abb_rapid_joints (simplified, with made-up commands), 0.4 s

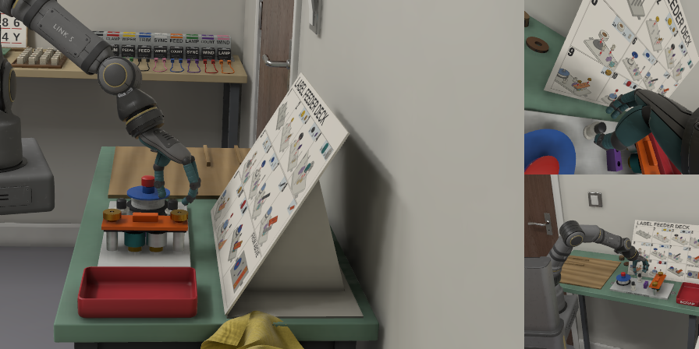R joints -74 -29 -124 109 -48 22 29, 334 -399 68, 0 0 -100, 64 -77 0, 39, tips 13 14 104, 20 65 105, 5 65 105. Torso joints 510. Base. Camera -42 -1750 541, 35 89 -29, 93 -35 5
MoveAbsJ [-73.9,-28.9,-124.4,109.3,-48.4,21.7,28.6], v10, fine, tool0;
g_MoveTo 38.6;
Set_thumb [12.6,13.9,104.3];
Set_index [20.0,64.8,105.3];
Set_middle [5.3,65.3,105.1];
Set_torso [510.1];
Set_base [0.0,0.0,0.0];

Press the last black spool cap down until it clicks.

MoveAbsJ [-78.5,-33.6,-126.6,102.5,-50.1,24.9,28.4], v80, fine, tool0;
g_MoveTo 38.5;
Set_thumb [12.7,13.8,104.3];
Set_index [19.9,64.9,105.2];
Set_middle [5.2,66.2,105.0];
Set_base [-0.1,-0.1,0.0];
